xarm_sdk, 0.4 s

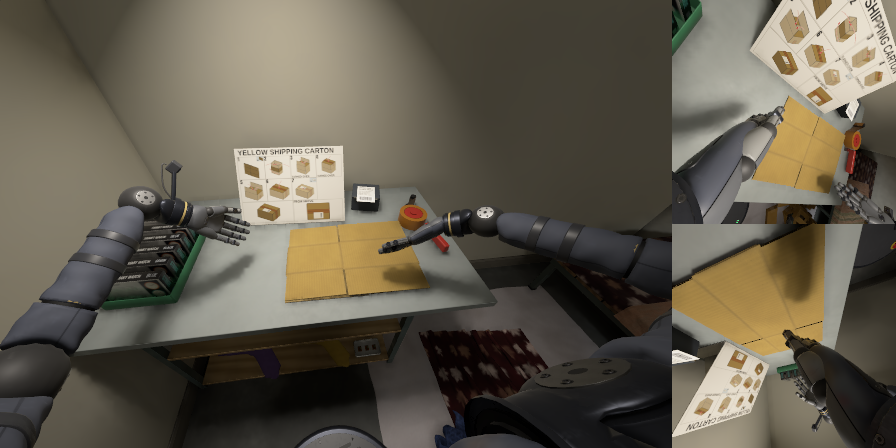R 546 -354 979, 91 41 5, -19 51 -84, 28, tips 57 104 74, 26 141 101, 5 153 102, -18 145 97, -39 121 88. L 641 50 997, -31 -92 -24, -62 1 79, 28, tips 55 -104 74, 26 -140 101, 5 -153 102, -18 -145 97, -40 -121 88. Base. Head -19 41. Camera 130 -27 1397, 71 -24 -66, -33 -95 0
right.set_servo_cartesian([546.0, -354.0, 979.3, -86.6, 33.0, -63.6])
right.set_gripper_position(249)
right.move_thumb(56.7, 103.8, 74.1)
right.move_index(26.0, 140.6, 100.7)
right.move_middle(4.7, 153.2, 102.0)
right.move_ring(-17.9, 145.0, 97.3)
right.move_little(-39.2, 120.6, 88.3)
left.set_servo_cartesian([641.4, 49.5, 996.8, 106.6, -34.7, -28.1])
left.set_gripper_position(249)
left.move_thumb(55.4, -103.7, 74.2)
left.move_index(26.2, -140.4, 100.8)
left.move_middle(4.8, -153.2, 101.5)
left.move_ring(-17.9, -145.0, 97.1)
left.move_little(-39.5, -120.5, 88.3)
base.move(0.0, 0.0, 0.0)
head.move(-19.0, 41.4)

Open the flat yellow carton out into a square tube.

right.set_servo_cartesian([544.8, -359.9, 976.3, -92.5, 10.7, -46.3])
right.set_gripper_position(254)
right.move_thumb(55.4, 104.0, 74.0)
right.move_index(26.8, 142.7, 97.8)
right.move_middle(4.8, 153.2, 102.0)
right.move_ring(-17.6, 144.5, 98.1)
right.move_little(-39.6, 122.3, 85.5)
left.set_servo_cartesian([646.8, 43.3, 977.2, 91.4, -31.1, -14.4])
left.set_gripper_position(246)
left.move_thumb(55.3, -103.9, 74.3)
left.move_index(26.8, -142.7, 97.8)
left.move_middle(4.9, -153.3, 101.5)
left.move_ring(-18.1, -144.8, 97.1)
left.move_little(-39.7, -122.3, 85.5)
base.move(-0.1, 0.0, 0.0)
